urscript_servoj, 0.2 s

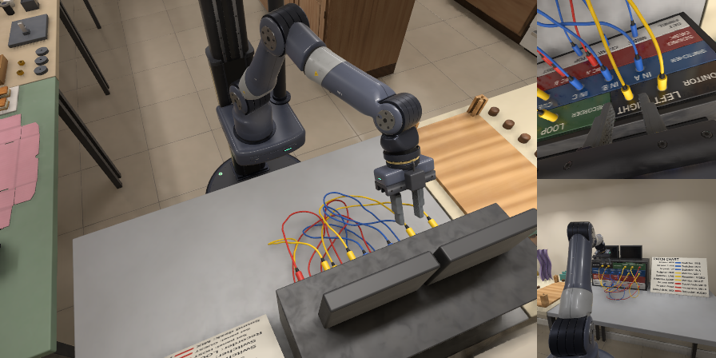R joints -17 37 53 -12 57 22, 697 158 241, 58 -1 -82, 2 100 1, 36. Torso joints 387. Base. Camera 927 -212 886, -56 16 -82, 36 93 -6
servoj([-0.3027, 0.6432, 0.9195, -0.2136, 0.9954, 0.3865])
rq_move(171)
set_torso([0.387])
set_base([0.000, 0.000, 0.0000])

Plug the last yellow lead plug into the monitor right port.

servoj([-0.3051, 0.5383, 1.0051, -0.2130, 1.0159, 0.3842])
rq_move(79)
